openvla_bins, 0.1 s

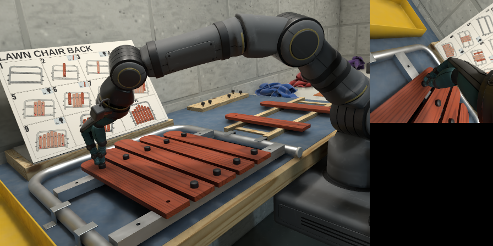R -181 76 632, 9 96 28, -84 -8 54, 0, tips 12 35 105, 20 40 105, 5 42 105. Base. Camera 289, -10 -96 -27

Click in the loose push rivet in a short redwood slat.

128 126 127 128 130 127 0 128 128 128 128 128 128 128 128 128 128 128 128
